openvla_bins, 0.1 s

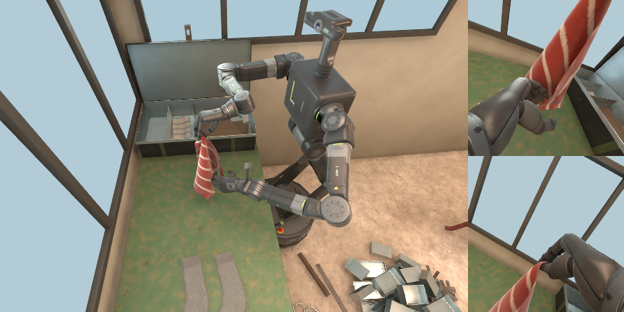R -136 -74 980, -50 76 42, -81 -23 -54, 0, tips 15 41 124, 22 50 126, 6 48 126, -13 47 122, -28 49 109. L -52 80 1160, -22 -33 92, 97 -20 15, 47, tips 15 -16 124, 21 -78 125, 4 -78 125, -12 -78 122, -27 -81 109. Base. Camera 1933, 0 -64 -77

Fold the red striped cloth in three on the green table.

128 128 128 128 128 128 0 128 128 128 128 128 128 128 128 128 128 128 128 128 128 128 128 128 128 128 128 128 99 128 127 128 128 129 128 128 129 128 128 129 128 128 129 128 128 128 128
